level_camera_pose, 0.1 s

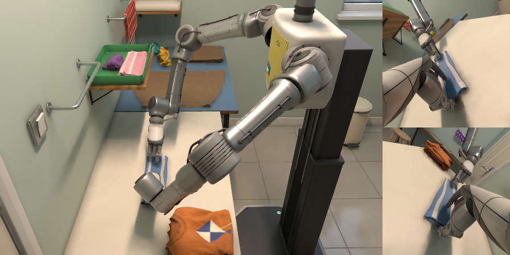R -157 953 1152, -10 98 -16, 2 -16 -99, 37, tips 13 14 134, 16 88 135, 7 47 80, -11 43 71. L -151 953 919, -11 98 16, 2 16 -99, 38, tips 13 -14 134, 16 -88 135, 7 -48 80, -10 -43 71. Base. Camera 984, 0 57 82, 100 1 0
R461738538490598484502484401037t500500500i500500500m500500500r500500500 L462738480489598516502516401038t500500500i500500500m500500500r500500500 B500500500

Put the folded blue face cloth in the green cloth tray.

R461739538490598484502484401037 L462739480489598515502516401038i500501500
